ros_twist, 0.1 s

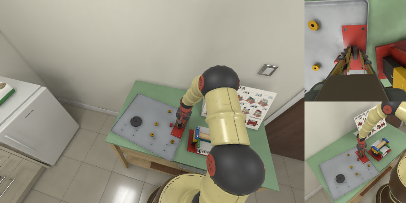R 550 -57 35, -1 0 -100, -50 -87 1, 28. Base. Camera 55 186 974, 61 -4 -79, -6 -100 0

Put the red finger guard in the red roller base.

twist: {linear: {x: -0.004, y: 0.000, z: 0.002}, angular: {x: 0.00, y: 0.00, z: 0.00}}
gripper: {position: 0.000}
cmd_vel: {linear: {x: 0.000, y: 0.000}, angular: {z: 0.00}}
